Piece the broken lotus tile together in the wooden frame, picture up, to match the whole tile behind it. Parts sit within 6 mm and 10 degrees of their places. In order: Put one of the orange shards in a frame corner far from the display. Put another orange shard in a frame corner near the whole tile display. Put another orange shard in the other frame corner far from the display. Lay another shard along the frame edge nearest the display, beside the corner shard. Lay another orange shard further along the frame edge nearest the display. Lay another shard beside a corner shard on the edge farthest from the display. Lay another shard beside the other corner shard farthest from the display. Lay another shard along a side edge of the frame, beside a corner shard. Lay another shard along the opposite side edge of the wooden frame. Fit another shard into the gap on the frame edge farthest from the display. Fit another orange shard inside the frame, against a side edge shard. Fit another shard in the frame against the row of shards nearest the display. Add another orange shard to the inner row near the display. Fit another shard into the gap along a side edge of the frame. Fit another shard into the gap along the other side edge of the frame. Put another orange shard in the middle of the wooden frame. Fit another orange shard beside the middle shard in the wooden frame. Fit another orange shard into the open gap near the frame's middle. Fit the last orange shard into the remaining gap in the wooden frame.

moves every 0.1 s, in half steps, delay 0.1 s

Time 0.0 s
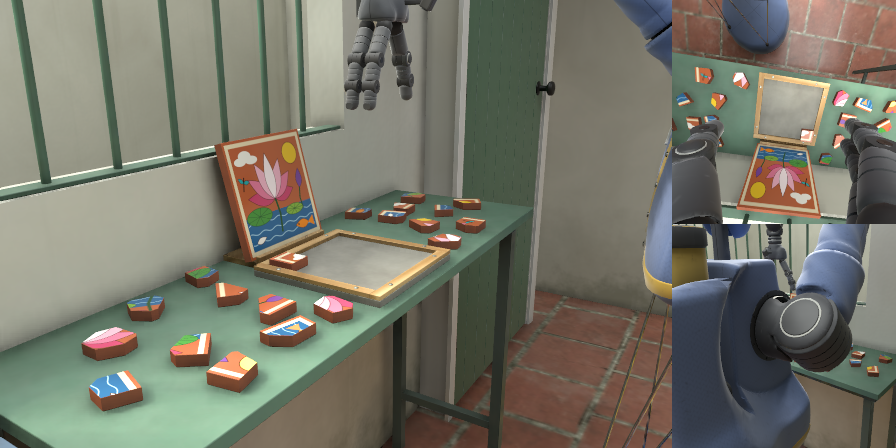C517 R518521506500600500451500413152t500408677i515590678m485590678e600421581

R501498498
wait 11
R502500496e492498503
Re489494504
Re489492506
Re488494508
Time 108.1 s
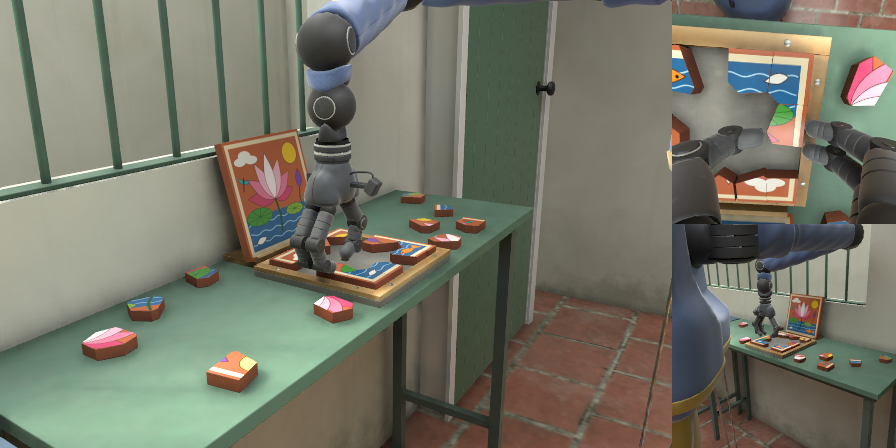C517 R496591488500600501444501417046t500466660i515534661m485534661e534469580

R535466555497518501500
R548476574497522501500
R562490598500528500500
R567494609500534500500e598506599
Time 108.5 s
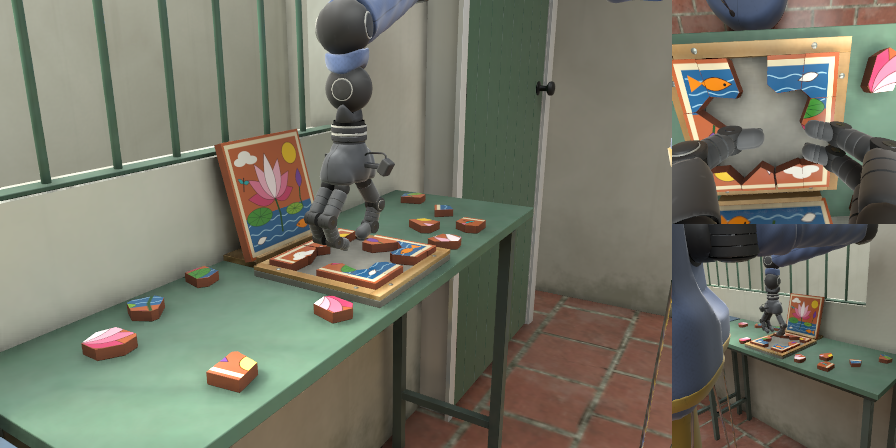C517 R504585501499600500433499426045t500465659i515533660m485533660e543464591

R570498612501536498500e608508601
R571498615501536498500e618512599
R571496615501536498500e624516590
R573498616501536498500e633516586
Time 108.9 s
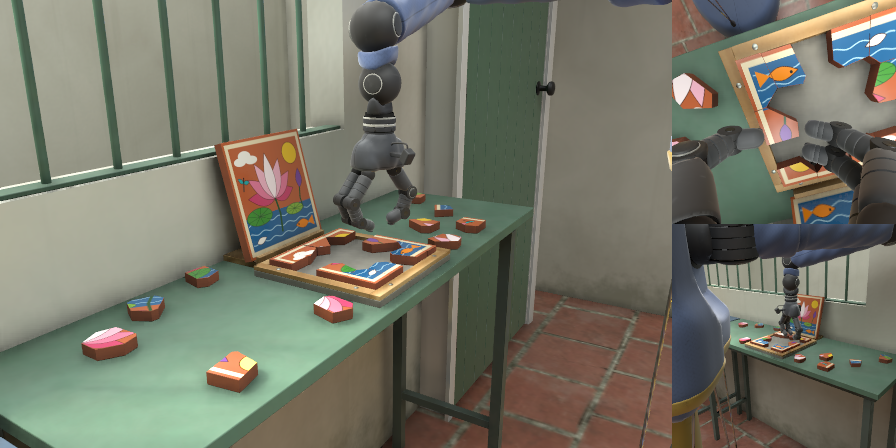C517 R519585525499600499416499446045t500465659i515533660m485533660e565466612

R573498616501536498500e637516576
R569496614502536501500
R569498614503536499500
R572500613501536498500
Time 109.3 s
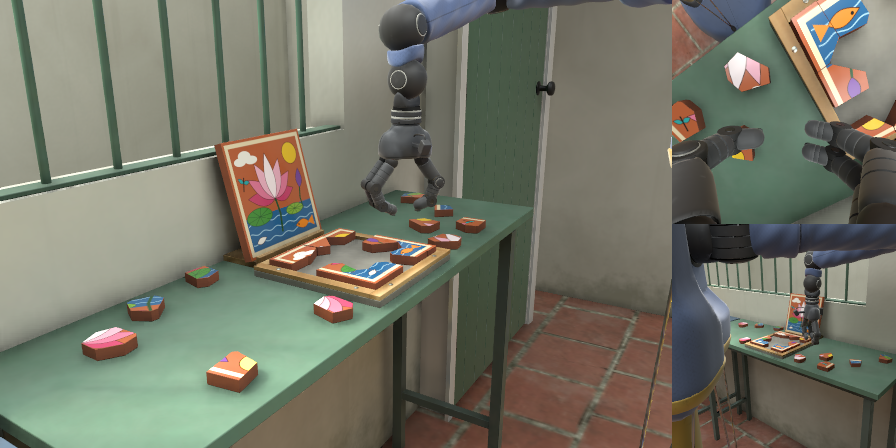C517 R534585549499600500405499470045t500465659i515533660m485533660e594469628

R570496612500534500500
R570498612502534501500
R569504610503534499500e642526520
R564510603501532498500e629528511
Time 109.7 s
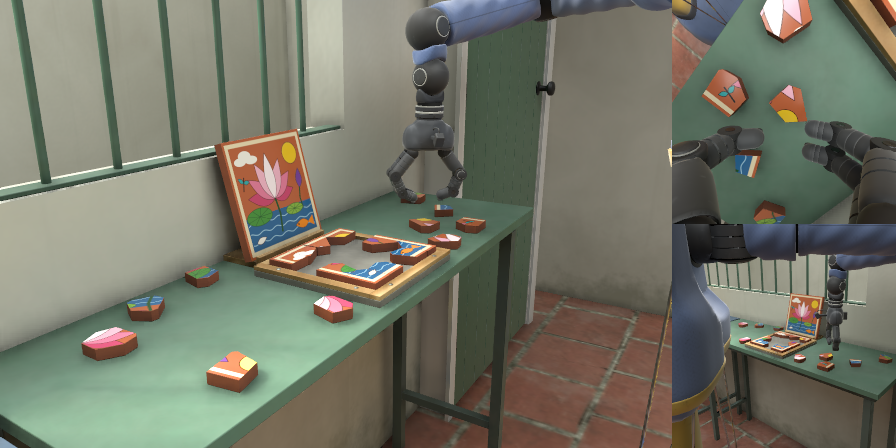C517 R549585573499600499400499495045t500465659i515533660m485533660e627474637

R552516585501528498500e604516507
R544518568503522499500e575496503
R530514542503514499500e541488501
R516506523502508501500e524488500
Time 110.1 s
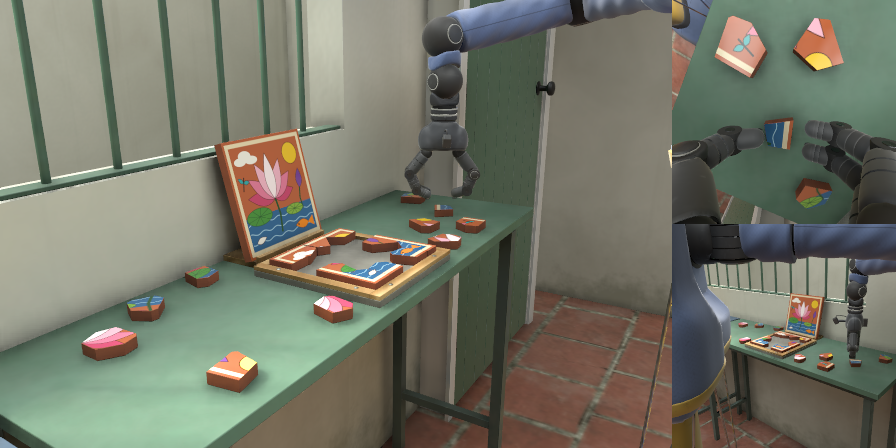C517 R559589590500600500401500513045t500465659i515533660m485533660e649477639

R507500510e513496499
hold
hold
hold
hold
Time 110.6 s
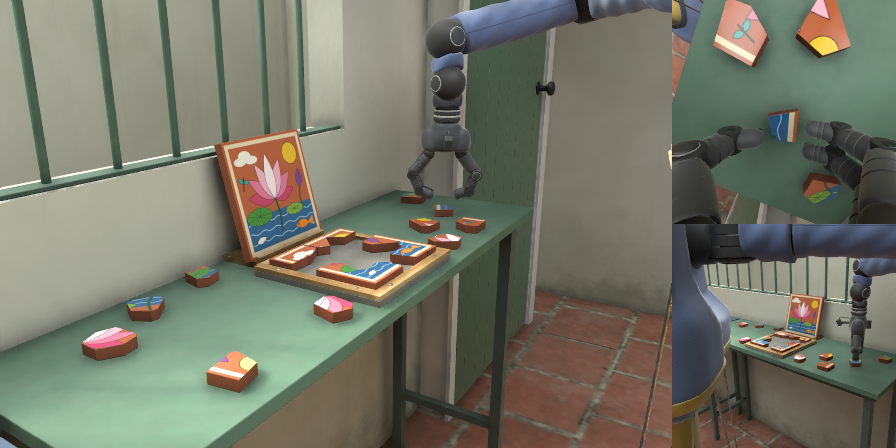C517 R560590593500600500401500516045t500465659i515533660m485533660e652476639

R503512497t500499500m500499500e494484499
R503524497t500502499i500497499m500497499
R503528497t500499500i500499500m500499500
R503524497500500500500t500503499i500497499m500498499
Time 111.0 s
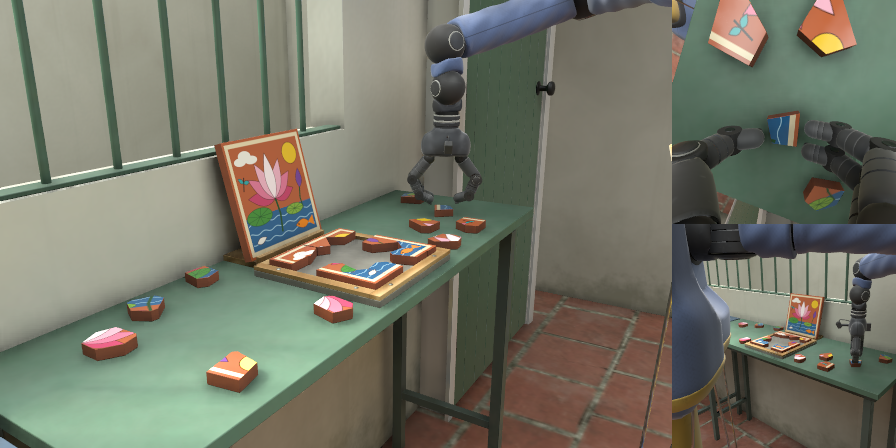C517 R561593593500600500401500515044t500466658i515532660m485532660e651473639

R503510499t500501500i500500501m500500501
R501500498
hold
hold
hold
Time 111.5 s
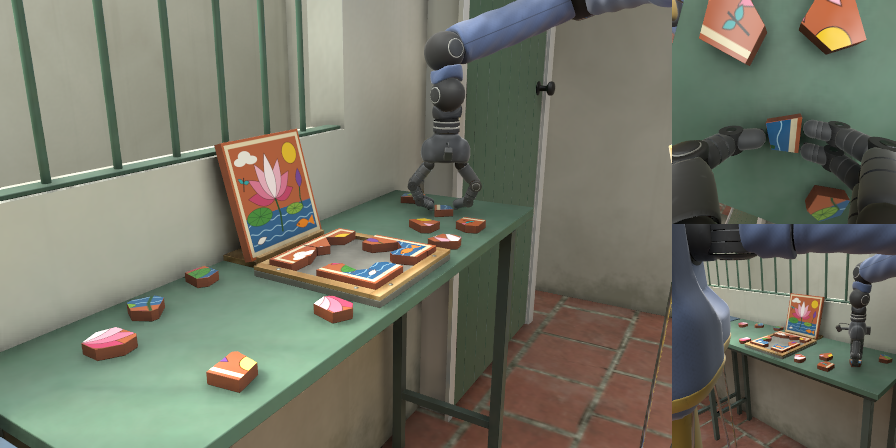C517 R561596593500600500401500515042t500467658i515532660m485532660e650473639

Rt500506501i500495500m500495500
hold
Rt500505500i500495500m500495500
Rt500503500i500495500m500495500
Rt500499499i500498499m500499499
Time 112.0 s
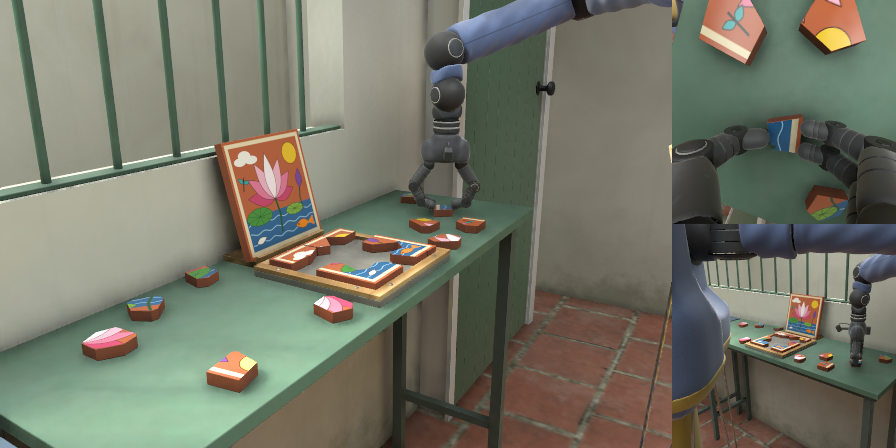C517 R561596593500600500401500515034t500471659i515528660m485528660e650473639

Rt500502497i500497498m500497498
Rt500506496i500495497m500495497
hold
Rt500508497i500494498m500494498
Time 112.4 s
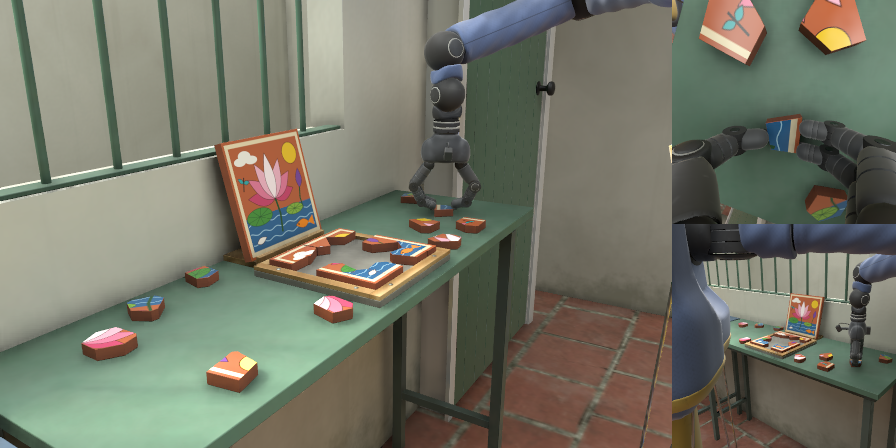C517 R561596593500600500401500515034t500470658i515527660m485526660e650473639

hold
hold
R503494499
R503490499
R503486497
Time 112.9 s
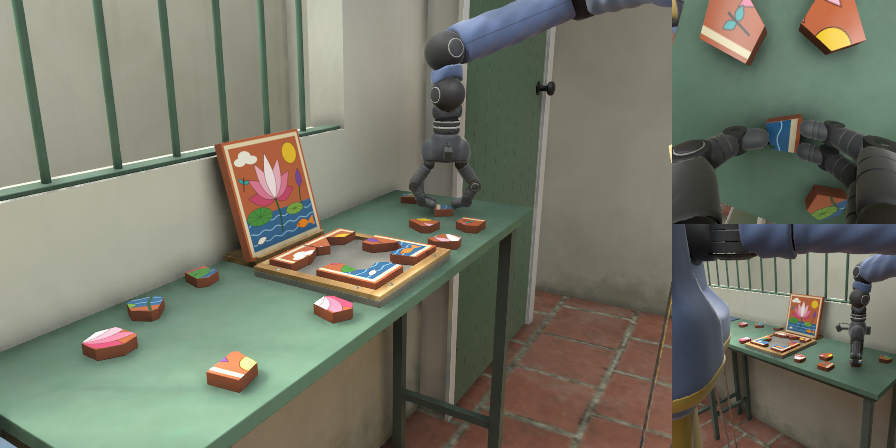C517 R561595593500600500401500515033t500471659i515527660m485526660e650473639

R499480488500494500500
R494468475500482500500
R485458454500464500500
R476456430500446500500
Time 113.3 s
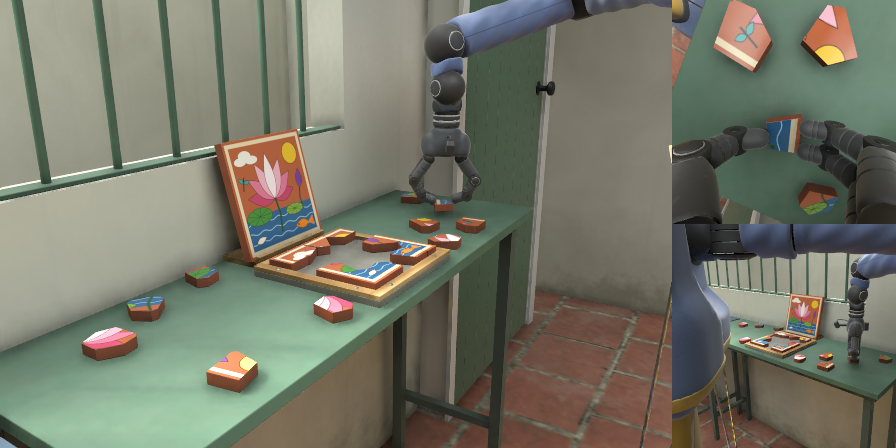C517 R560591589500600500400500507033t500471659i515527660m485526660e649473639

R467464407500428500500
R461474391502414501500
R459484381502408501500
R457490376500404500500
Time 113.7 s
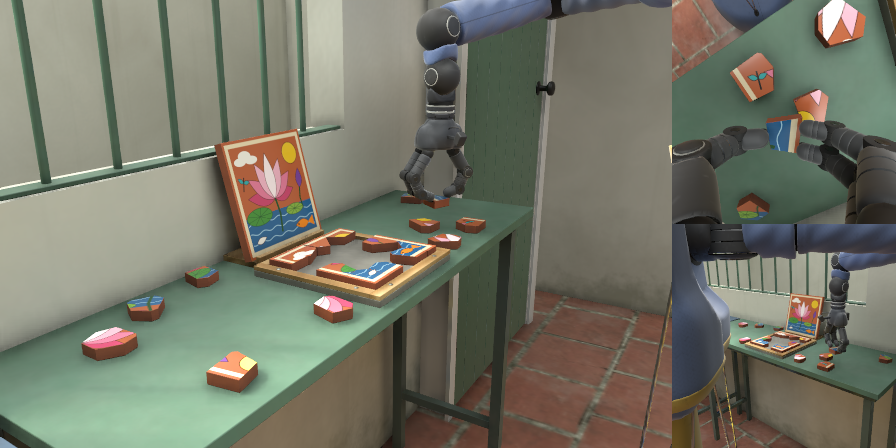C517 R552585570499600500411499453033t500471659i515527660m485526660e633473638

R458496378501404498500
R459496376500402500500e358492460
R459496376500404500500
R457494376500402500500
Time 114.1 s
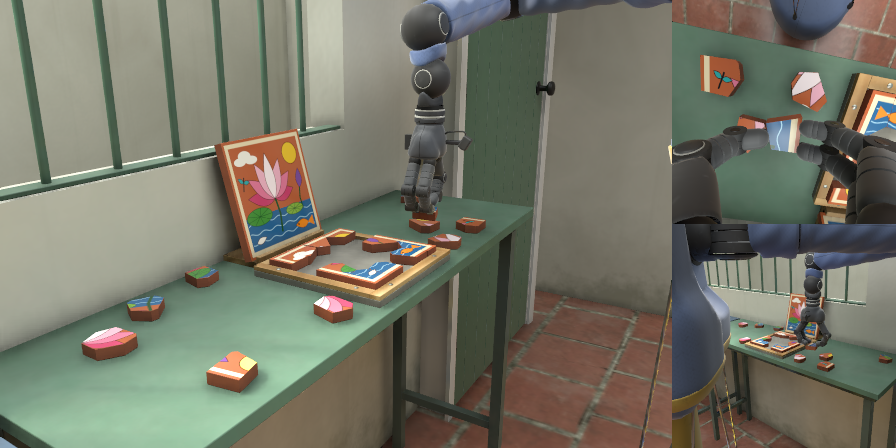C517 R543584545500600500461500408033t500471659i515527660m485526660e603473632

R458498374500402500500
R458498378499404502500e376496429
R459496381497406501500
R461494386500410500500
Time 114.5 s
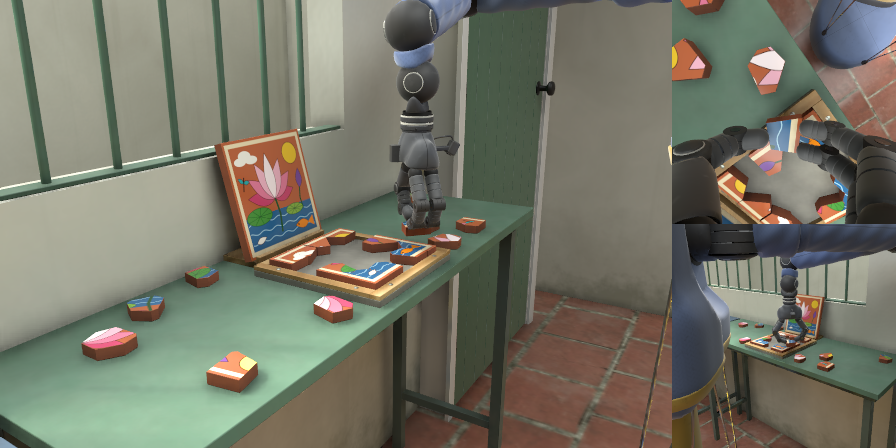C517 R533584519500600500532500405033t500471659i515527660m485526660e572472617

R467498398500420500500e405492423
R473502413499434502500e421464427
R481504439499452502500e444454444
R488502464499470502500e469466466
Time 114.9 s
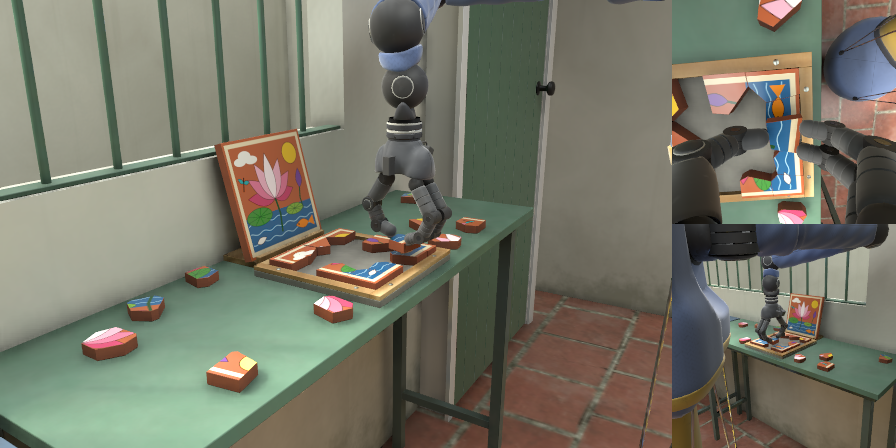C517 R526585499501600500576500435033t500471659i515527660m485526660e550468599

R495502482497486501500e489486484
hold
hold
R503496499500500500500
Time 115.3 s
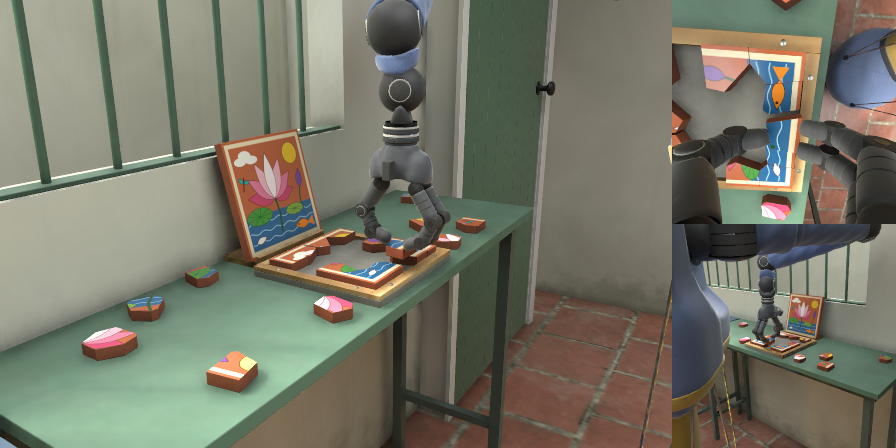C517 R524586496500600500582500443033t500471659i515527660m485526660e545463594

hold
hold
hold
hold
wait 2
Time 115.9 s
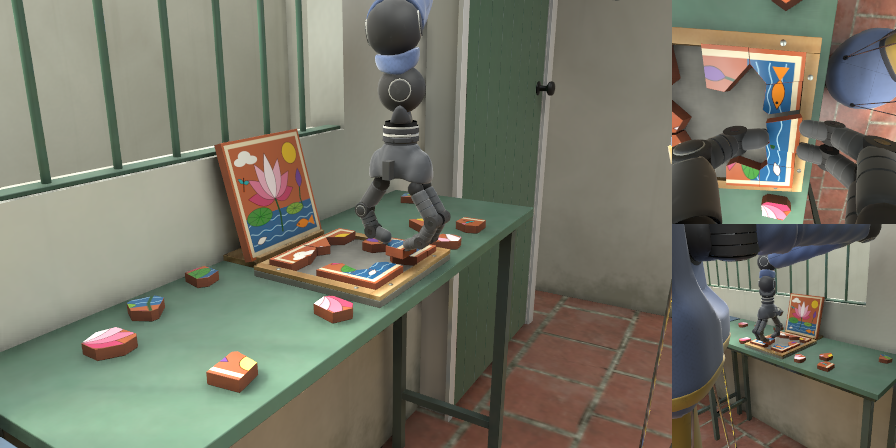C517 R524586496500600500582500443033t500471659i515527660m485526660e545463594

R503498499
hold
R503496499
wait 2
R503500499
R501504498501498498500
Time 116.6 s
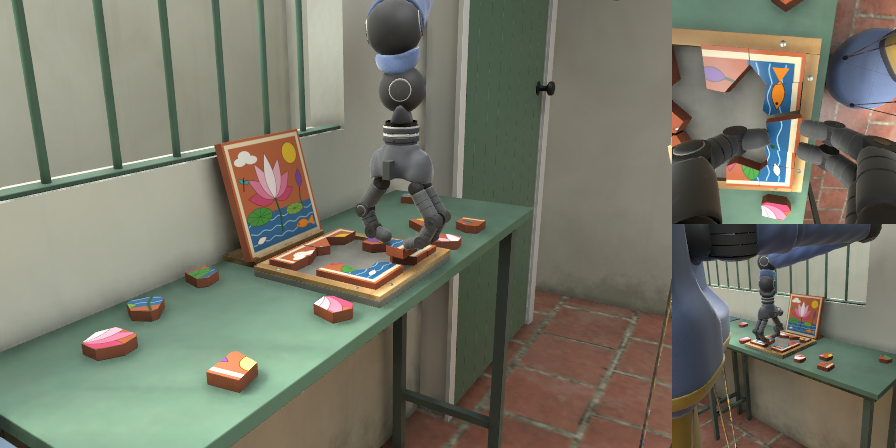C517 R524586496500600500582500443033t500471659i515527660m485526660e545463594

R501508498500496496500
R502508496501496494500
R501506498
R501504498
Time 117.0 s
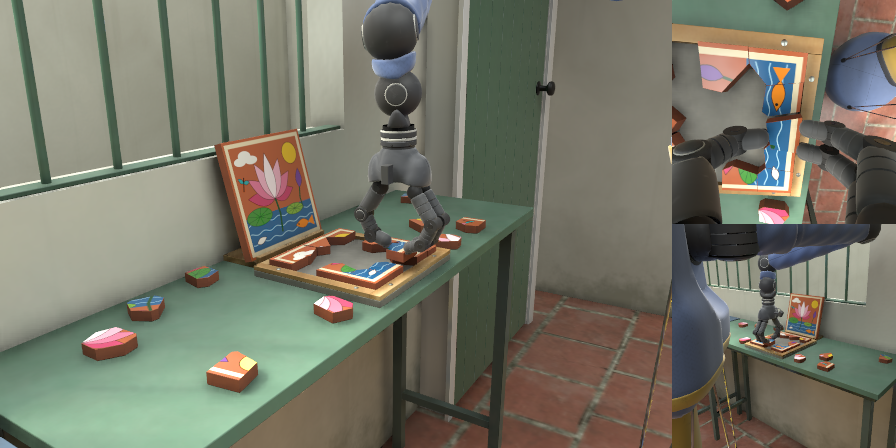C517 R524587496503600500583498445033t500471659i515527660m485526660e545464593

R503504499
R503504497
R503504497
R503506499
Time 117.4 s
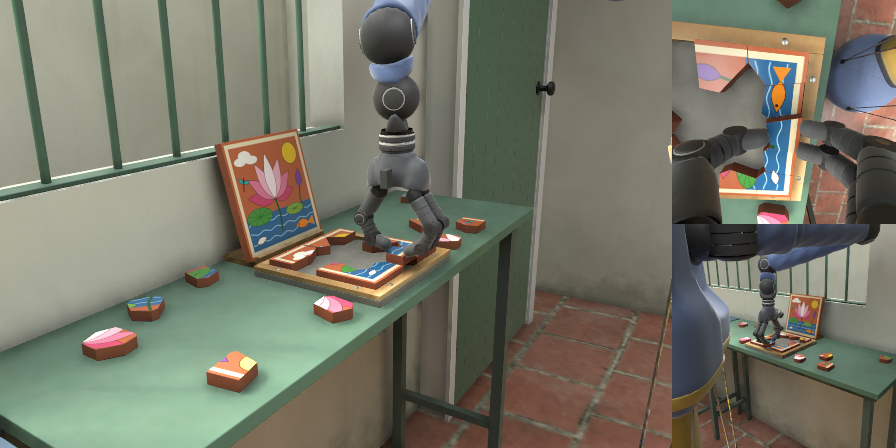C517 R524589496504600500584497445033t500471659i515527660m485526660e544465593

R503508499
R503508499
R503506497
R503504497
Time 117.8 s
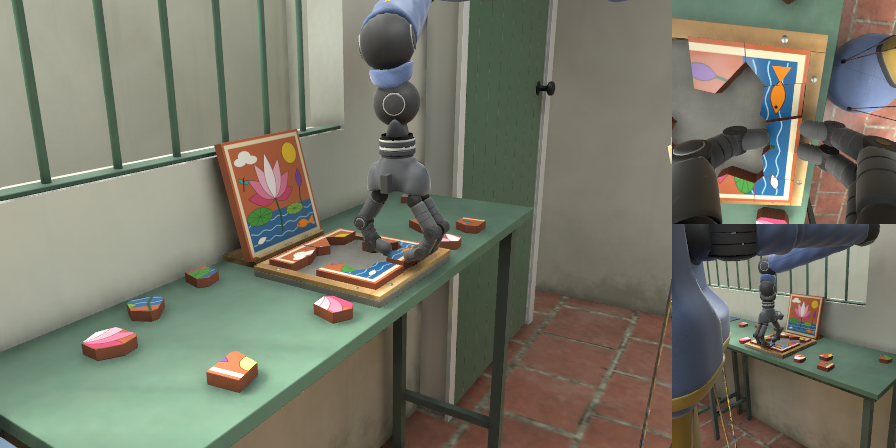C517 R525591496504600500584497445033t500471659i515527660m485526660e544466593

R503504497
hold
R503500499
hold
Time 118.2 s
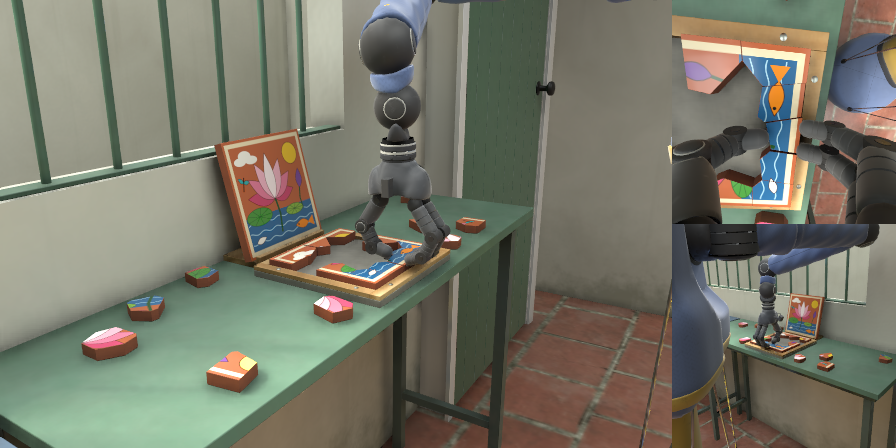C517 R525593496504600500584497445033t500471659i515527660m485526660e544467592

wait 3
Rt500504499i500497499m500497499
R501496498t500500501i500499500m500499500
Rt500498500i500502500m500502500
R501494498t500497500i500503500m500503500
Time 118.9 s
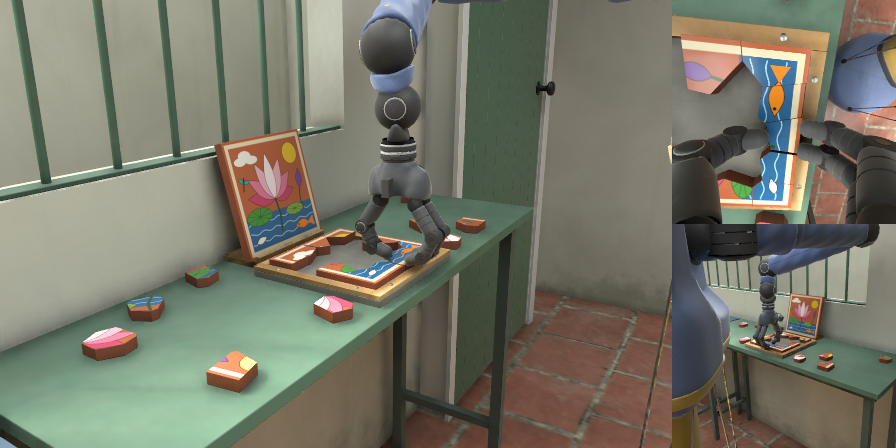C517 R525593496504600500584497445033t500471659i515527660m485526660e544467592

R503492497t500495499i500505500m500505500
R504486500t500492504i500510505m500510505
R505474513501506503500t500493505m500509505
R508464532500510504500
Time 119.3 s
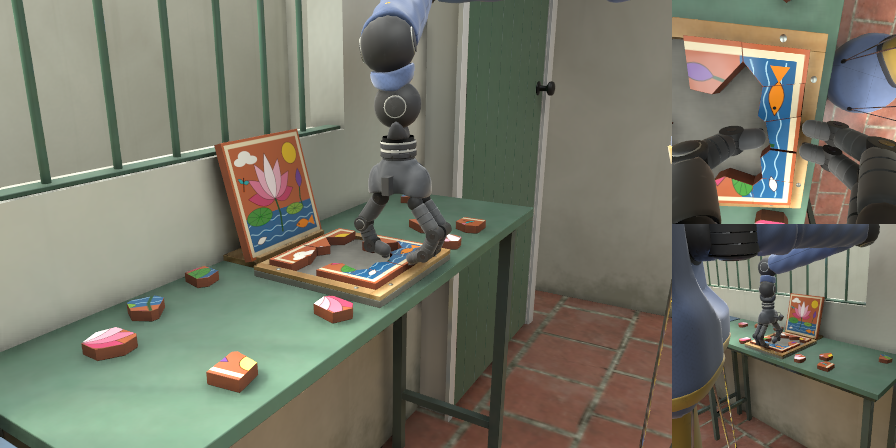C517 R525592496504600500584497445044t500466660i515532661m485532661e544466593

R513466559500518504500e562484563
R517474584500524504500e585492580
R520484607501530503500e604498590
R523492620500534500500
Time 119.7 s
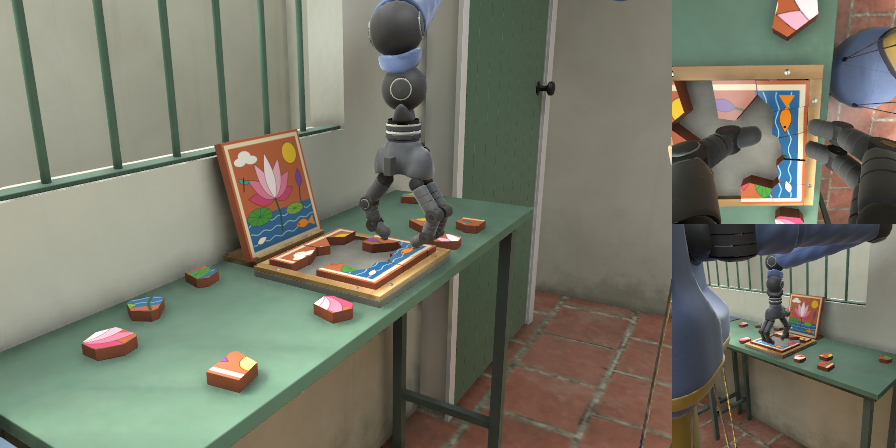C517 R527585508500600500576500435054t500461664i515538665m485538665e556463604

R522496626500538500500
R522500626502538501500
R522498626502536501500
R522496626502536501500
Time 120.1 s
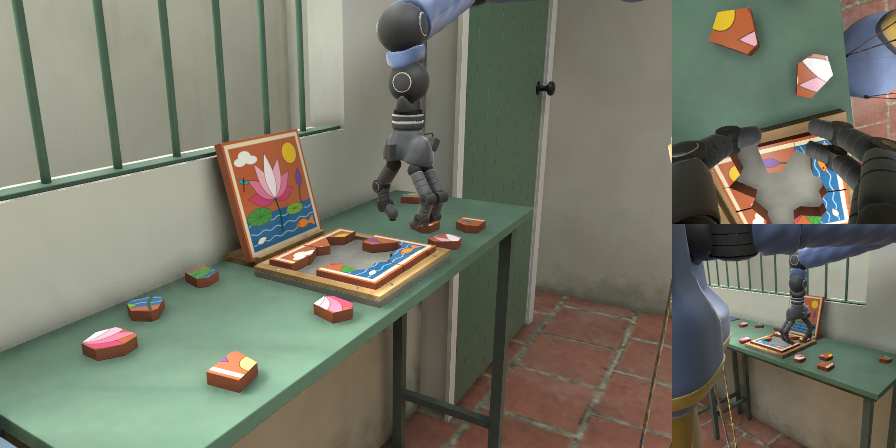C517 R531585534500600499557499418054t500461664i515538665m485538665e582466622

R523496629502538501500
R523498624502538501500
R523498624503536499500
R522498626503536499500
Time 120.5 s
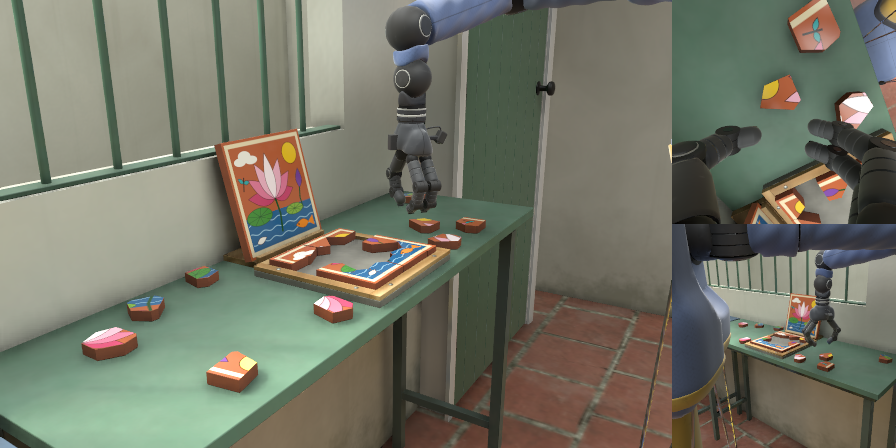C517 R536585561499600499533500406054t500461664i515538665m485538665e609470634

R522498626502538501500
R523496624502538501500e602518513
R525496625502536501500e593520509
R522498626500536500500e581522505
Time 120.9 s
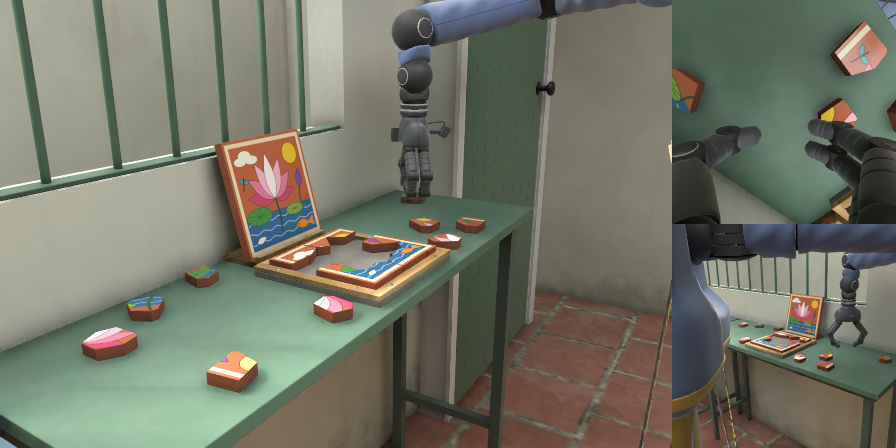C517 R541585587500600500506500400054t500461664i515538665m485538665e632473638

R521500619502534501500e566514503
R520504612503532499500e550514501
R517512593503528499500e537502501
R513514574502522501500e522492501
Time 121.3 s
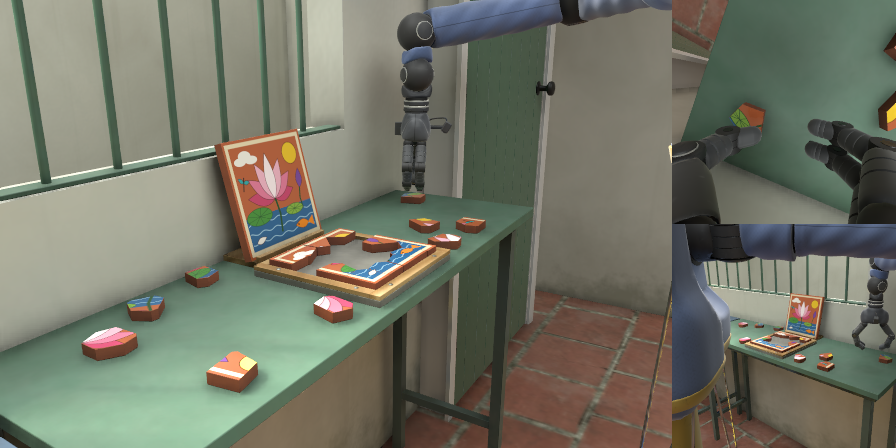C517 R546586613500600499481499402054t500461664i515538665m485538665e647477639

R511512549502514501500
R504504526502508501500
R502500510
hold
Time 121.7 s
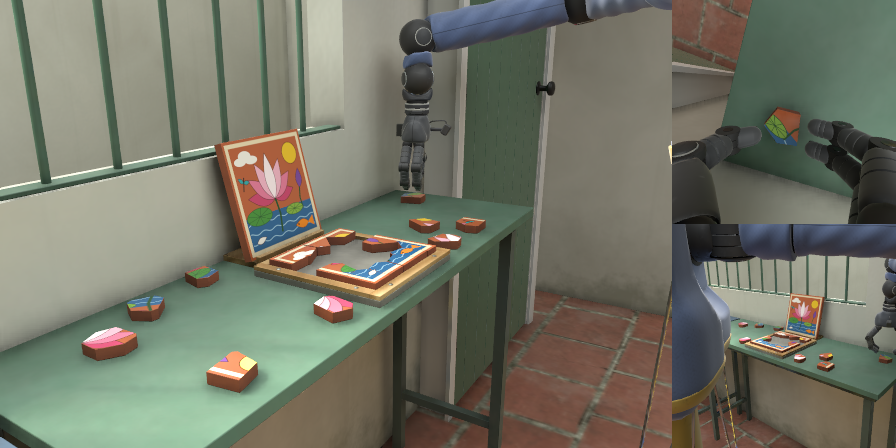C517 R548589625500600499470499405054t500461664i515538665m485538665e651476639

R503498497502500501500
hold
hold
R501496498
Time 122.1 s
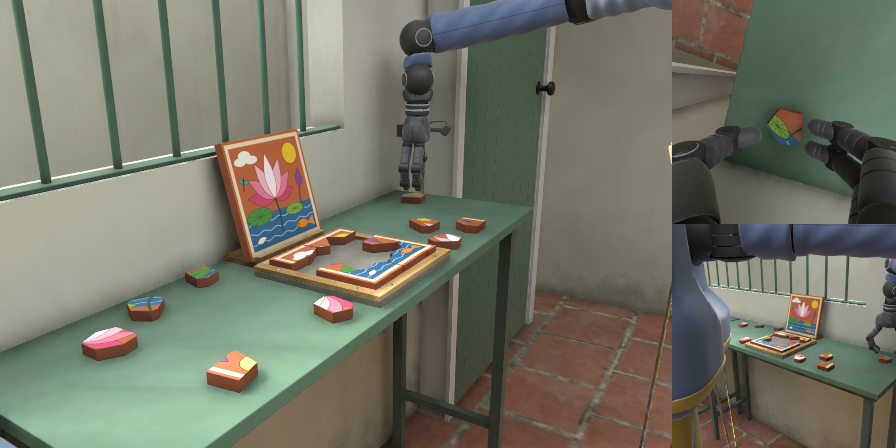C517 R548589625500600500469500405054t500461664i515538665m485538665e651476639

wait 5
R502496496
hold
hold
hold
R503512499
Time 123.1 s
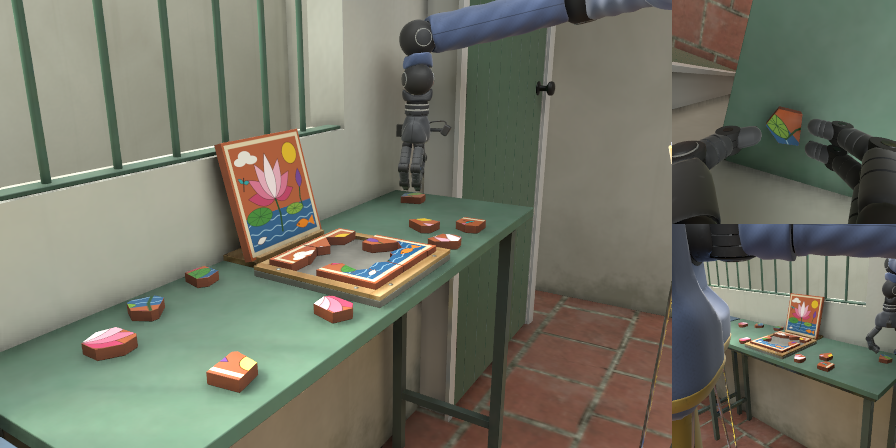C517 R548589625500600500469500405054t500461664i515538665m485538665e651476639

R503526499
R502530496
R502524496
R501510498
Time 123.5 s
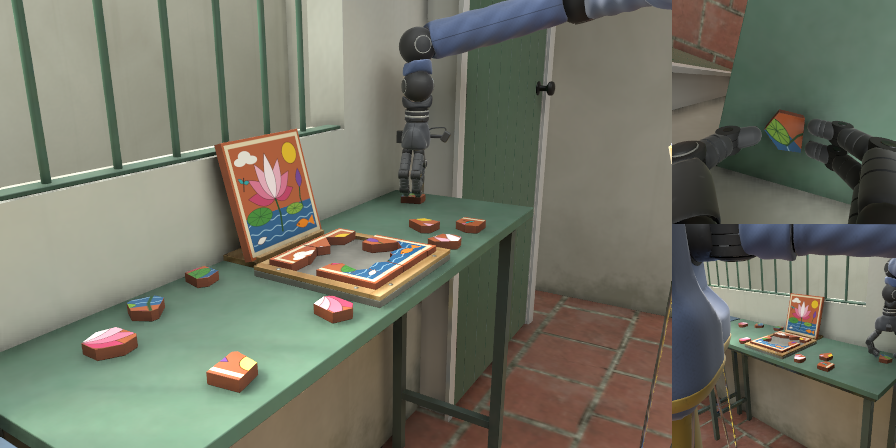C517 R548593625500600500469500405054t500461664i515538665m485538665e649476639

hold
hold
hold
R502498496
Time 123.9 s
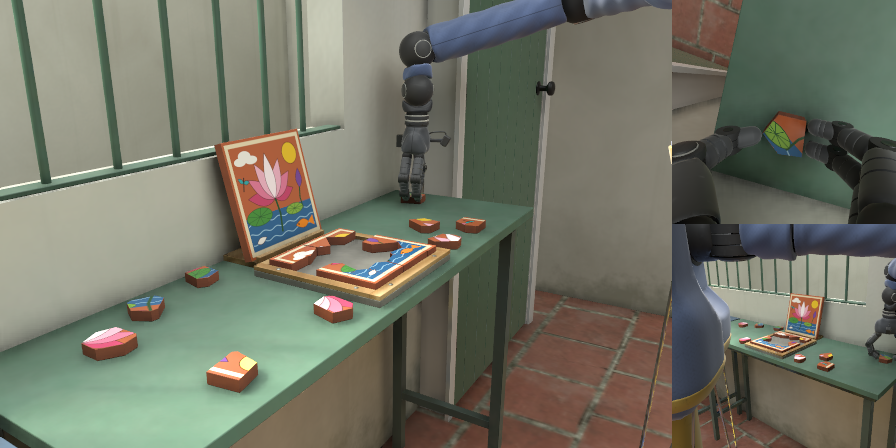C517 R548595625500600500469500405054t500461664i515538665m485538665e649475639

hold
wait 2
Rt500506495i500495495m500495495
hold
hold
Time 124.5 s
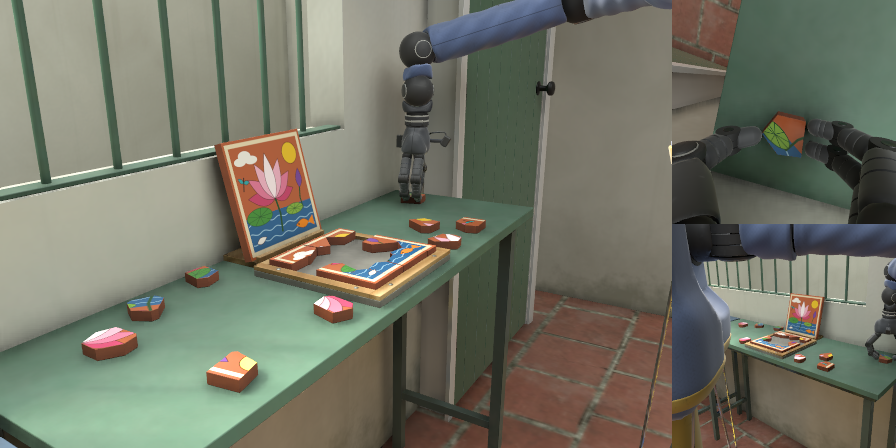C517 R548596625500600500469500405054t500461664i515538665m485538665e649475639

Rt500501498i500497499m500497499
Ri500497499m500497499
Rm500497500
Rt500499502i500499499m500499499
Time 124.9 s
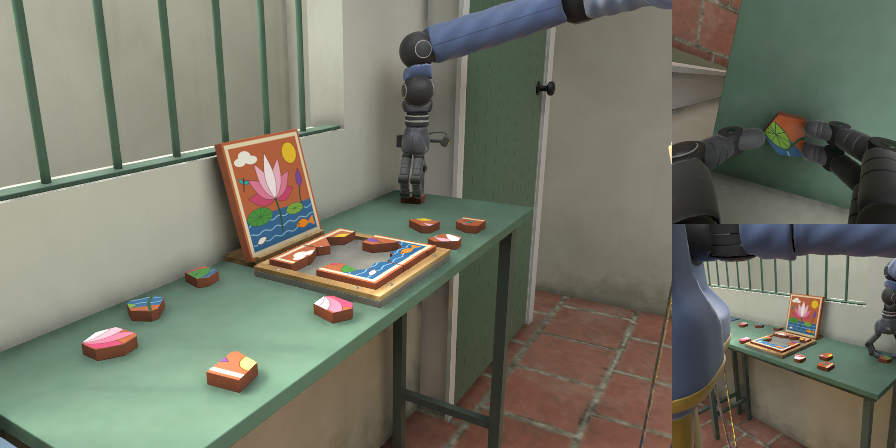C517 R548596625500600500469500405044t500466659i515532660m485532660e649475639

Rt500503501i500497499m500497499
Rt500506500i500495498m500495498
hold
Rt500507496i500494498m500494498
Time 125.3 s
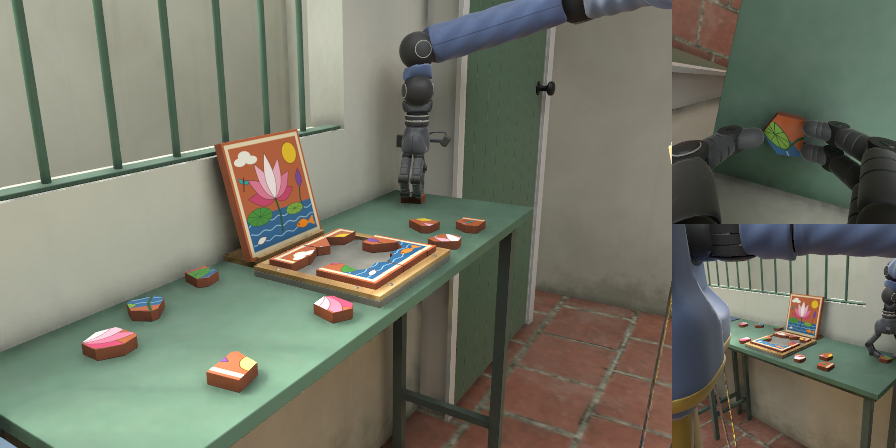C517 R548596625500600500469500405044t500465661i515531660m485531660e649475639

hold
hold
Ri500494499
hold
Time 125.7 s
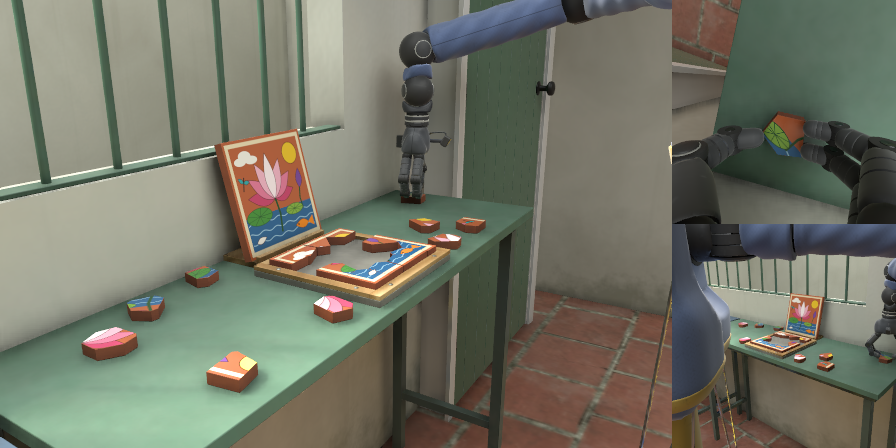C517 R548596625500600500469500405044t500465660i515531660m485531660e649475639

hold
hold
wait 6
R501494498
hold
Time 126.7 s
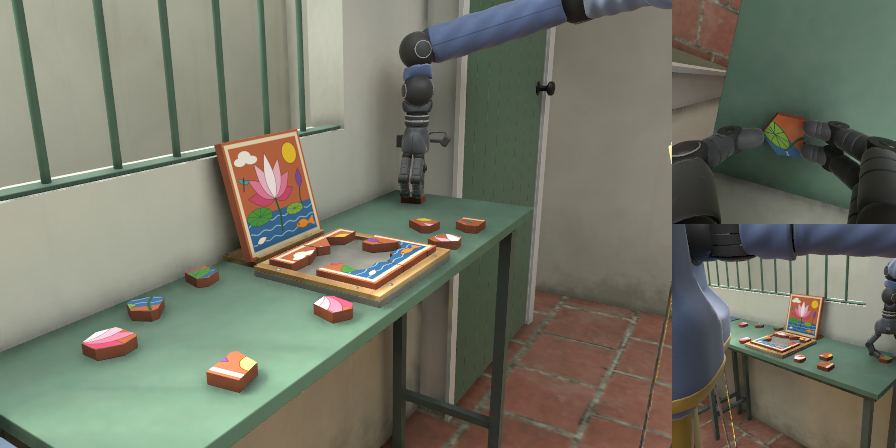C517 R548596625500600500469500405044t500465660i515531660m485531660e649475639

R503492499
R503490499
R503488499
R500480491500494500500
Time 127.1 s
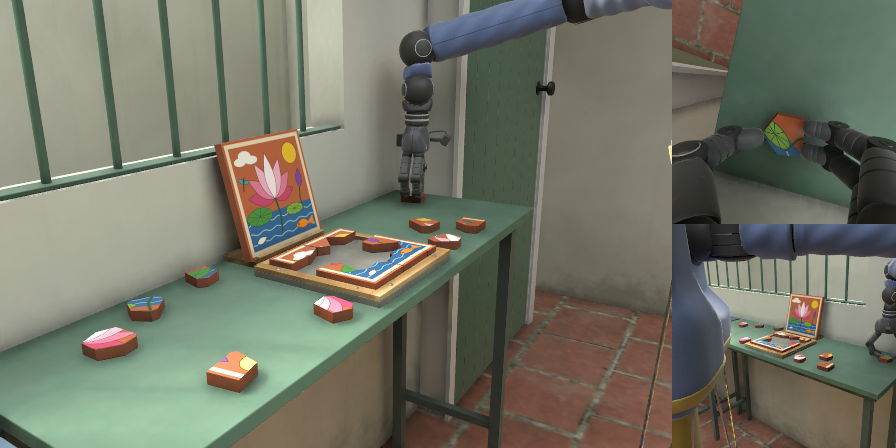C517 R548595625500600500469500405044t500465660i515531661m485531660e649475639

R498466479500484500500
R492456459500466500500
R487456441501448498500
R482464422501430498500e461500498
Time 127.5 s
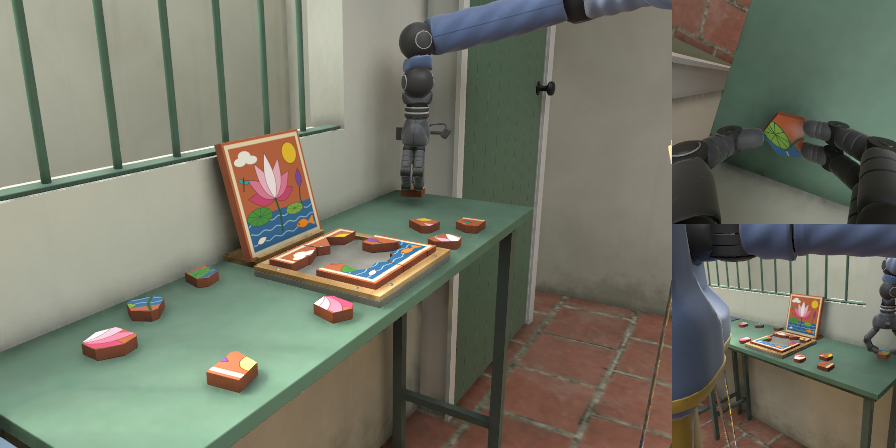C517 R547589621500600500482500402044t500465660i515531661m485531660e649475639

R478474407501416498500
R475484399500408500500
R477492395500406500500
R479496396500408500500
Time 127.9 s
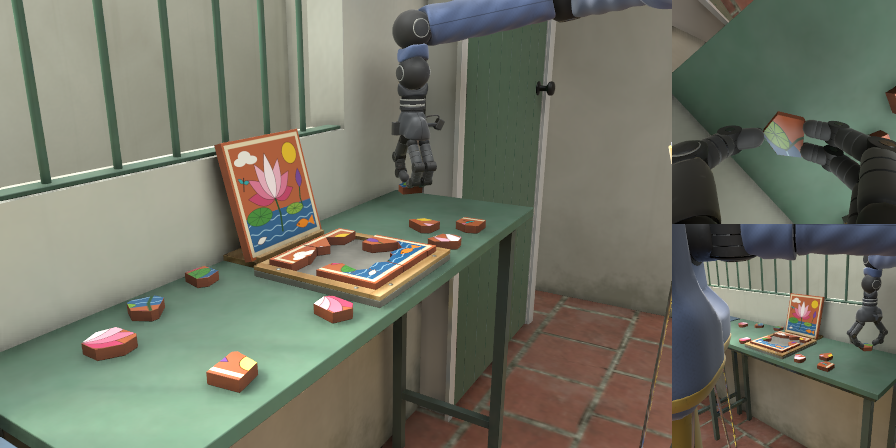C517 R542584603500600500539500408044t500465660i515531661m485531660e639474639

R478496398500408500500
R477496395500406500500
R477496395500406500500
R477496395500406500500
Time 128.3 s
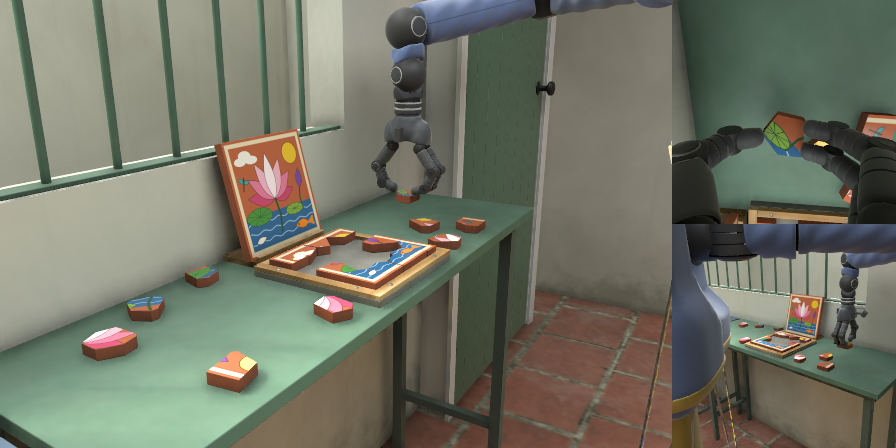C517 R537584582500600501588500453044t500465660i515531661m485531660e624472637

R476496397498406499500
R475496395498404499500
R477496395500406500500
R479496396500406500500
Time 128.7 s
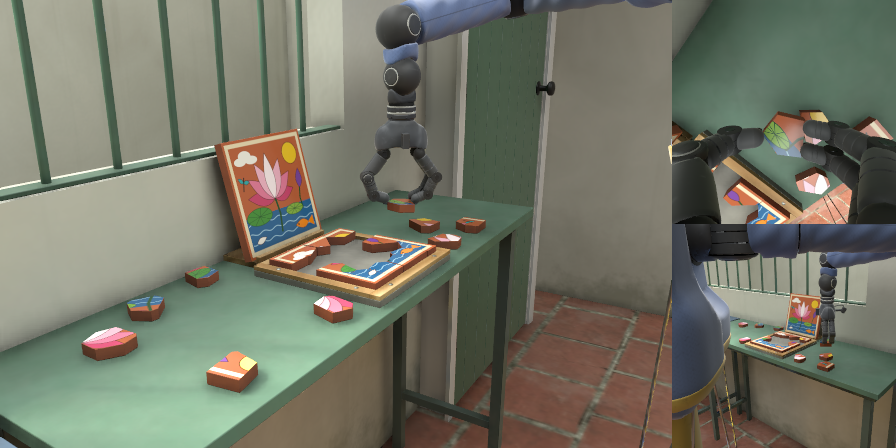C517 R531584560500600500598499520044t500465660i515531661m485531660e604472632

R479496396499406502500t500508496m500495499
R476496397499406502500
R476496397500406500500
R478496398500408500500
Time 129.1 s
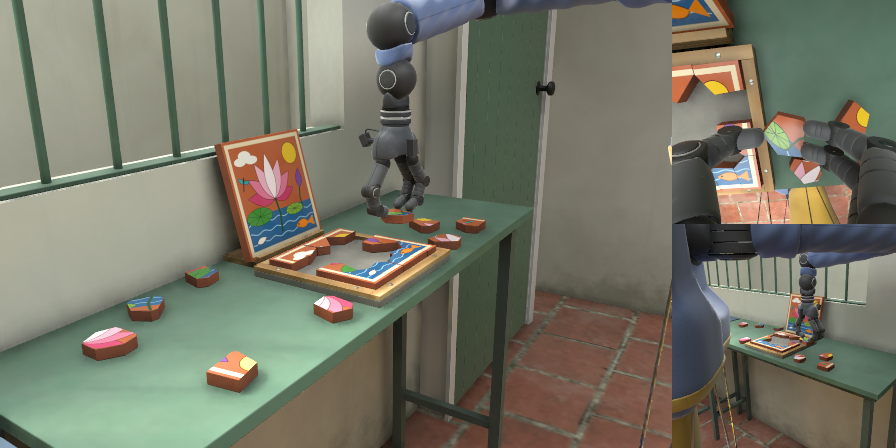C517 R526584539500600500563500578044t500465659i515532661m485532661e584473624

R479496401500412500500
R481498415499422502500
R485502430499436502500
R492504450500454500500
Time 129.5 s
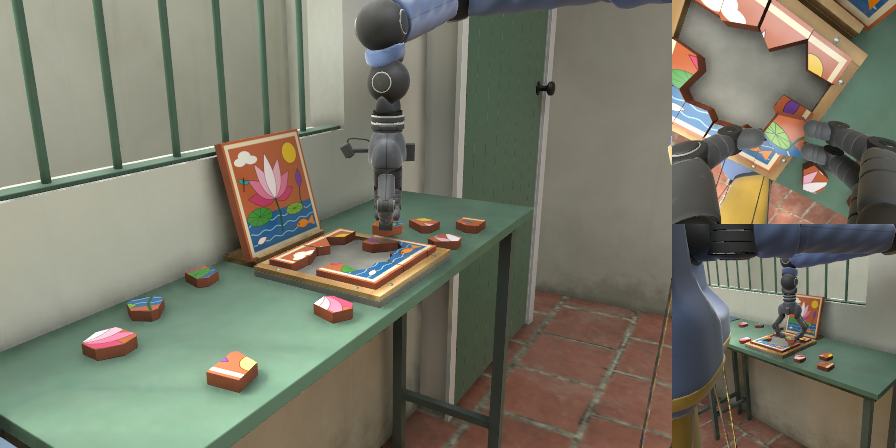C517 R520584519500600500504500600044t500465659i515532661m485532661e565474612

R495504467500472500500
R498502484500486500500
R501500494
Re490410489
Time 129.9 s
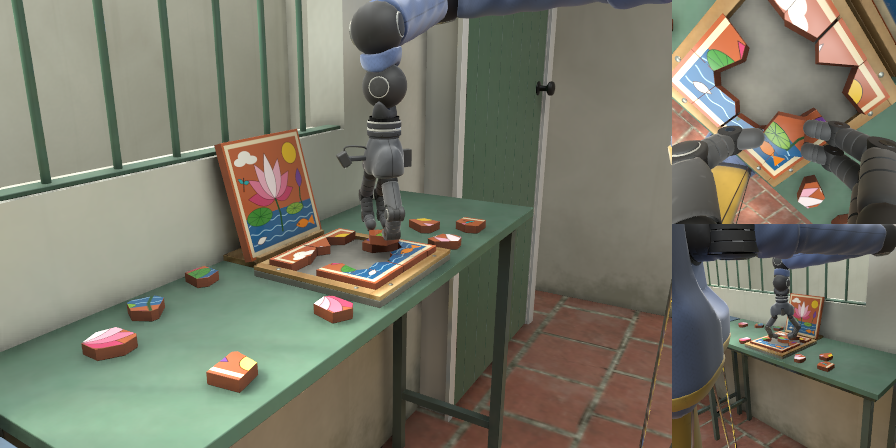C517 R518586511500600501480500598044t500465659i515532661m485532661e558475606

R503496499499500502500
hold
hold
Re483410484
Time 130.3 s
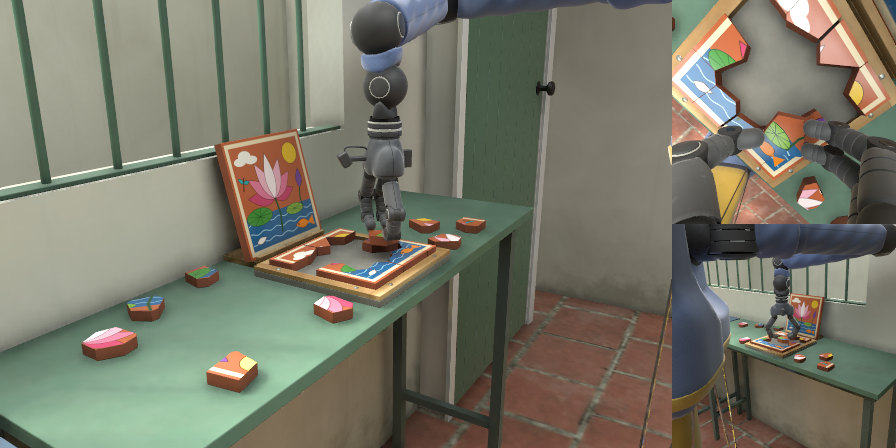C517 R518586511499600500479500598044t500465659i515532661m485532661e559475607

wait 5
R502500496501500498500
R502504495503500497500
R502508495505498498500e481494483
R502508495506498501500e481490483
